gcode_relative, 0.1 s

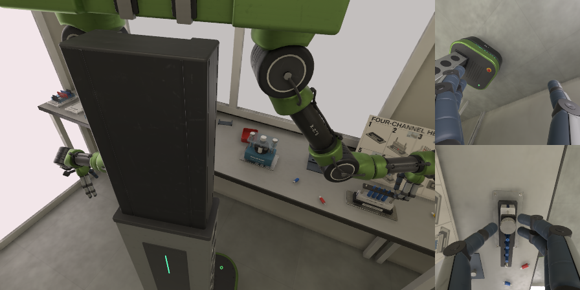R 276 -799 969, 0 0 -100, -99 14 0, 31, tips 0 -25 145, 12 24 146, -12 23 146. L 195 548 765, -4 -24 -97, 87 47 -15, 126, tips 0 75 145, 12 -74 147, -12 -74 147. Base. Camera -453 -177 1663, 77 13 -63, 19 -98 4

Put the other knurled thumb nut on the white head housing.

T1 G91 G1 X0.0 Y-0.2 Z8.9 A0.0 B0.0 C0.0 S30.9
